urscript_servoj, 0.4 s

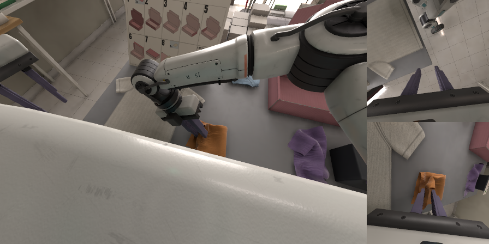R joints 95 -18 -111 81 -76 102 -82, 323 6 834, -3 -56 -83, -4 -82 56, 21. L joints 119 108 -100 129 -85 110 -83, 251 450 942, -1 0 -100, -96 28 1, 46. Torso joints 314. Base. Head 15 62. Camera 132 17 1263, 45 12 -88, 26 -97 0
servoj([1.6566, -0.3077, -1.9427, 1.4103, -1.3300, 1.7877, -1.4287]) # right
rq_move(213) # right
servoj([2.0805, 1.8805, -1.7381, 2.2517, -1.4784, 1.9191, -1.4559]) # left
rq_move(163) # left
set_torso([0.314])
set_base([0.000, 0.000, 0.0000])
set_head([0.2626, 1.0836])

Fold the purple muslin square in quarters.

servoj([1.6634, -0.2994, -1.9277, 1.4273, -1.3384, 1.7675, -1.4173]) # right
rq_move(203) # right
set_base([0.000, 0.000, 0.0005])
